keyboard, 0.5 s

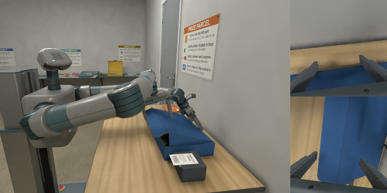R 87 364 840, 28 96 5, 94 -28 17, 128. L 355 461 1004, 57 81 10, 18 0 -98, 125. Base. Camera 1302, 0 26 97, 100 -1 0

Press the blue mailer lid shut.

R> d6 f30 s1 k1 j5
